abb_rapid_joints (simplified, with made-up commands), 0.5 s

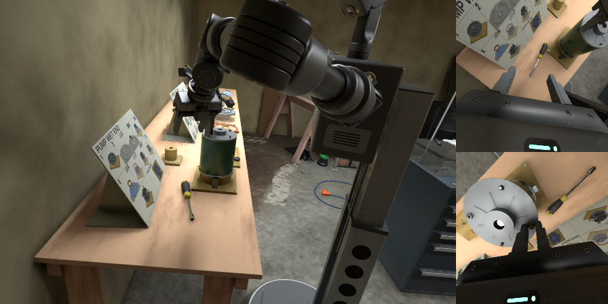R joints 121 -11 -132 91 -41 30 -162, 506 16 218, 0 0 -100, 8 100 0, 16. L joints 124 62 -111 131 -59 5 -63, 476 284 318, 35 -35 -87, -71 -71 0, 65. Torso joints 847. Base. Camera 179 981 575, 23 -89 -39, -95 -29 10
T_ROB_R: MoveAbsJ [121.0,-10.8,-132.1,91.3,-41.2,29.6,-162.0], v10, fine, tool0;
T_ROB_R: g_MoveTo 16.3;
T_ROB_L: MoveAbsJ [124.1,62.0,-111.0,130.7,-59.3,5.4,-62.9], v10, fine, tool0;
T_ROB_L: g_MoveTo 64.7;
Set_torso [846.8];
Set_base [0.0,0.0,0.0];

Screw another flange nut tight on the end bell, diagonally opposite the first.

T_ROB_R: MoveAbsJ [119.3,-9.8,-129.2,90.4,-45.3,28.9,-146.3], v30, fine, tool0;
T_ROB_R: g_MoveTo 7.3;
T_ROB_L: MoveAbsJ [124.1,62.1,-111.0,130.6,-59.3,5.5,-63.0], v10, fine, tool0;
Set_base [0.1,0.0,0.0];
